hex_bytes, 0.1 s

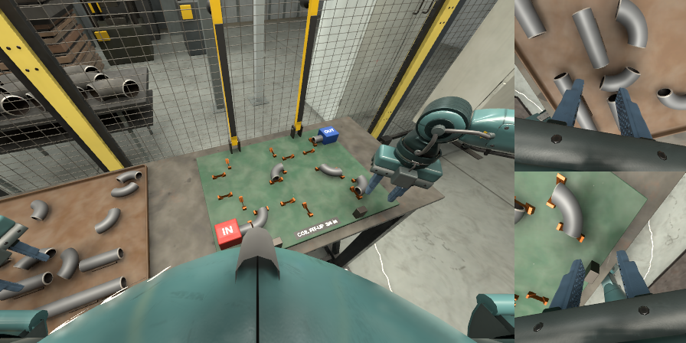R 307 392 272, -1 100 -1, 90 1 -43, 41. L -429 389 95, 1 100 0, 20 0 98, 41. Base. Head 0 49. Camera 473, 0 75 66, 100 0 0

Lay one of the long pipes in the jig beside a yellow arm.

7DA8177FE800800800A0A8D571981D8018026C6A09800800800800800
